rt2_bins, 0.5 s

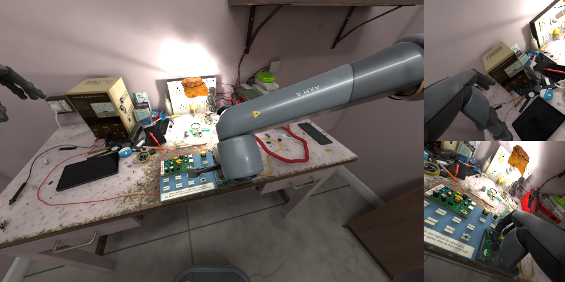R 405 -26 73, 1 0 -100, 100 8 1, 0, tips 17 37 108, 24 53 109, 6 45 63, -13 42 57. L 468 500 283, -1 -1 -100, -98 -20 1, 96, tips 17 13 122, 29 -106 123, 6 -107 125, -18 -107 121. Base. Head 0 43. Camera 133 0 465, 73 0 -68, 0 -100 0

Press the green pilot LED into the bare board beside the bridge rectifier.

0 135 80 109 128 128 128 255 128 128 128 128 128 128 128 128 128 128 128 128 128 128 128 128 128 128 0 128 128 128 128 128 128 128 128 128 128 128 128 128 128 128 128 128
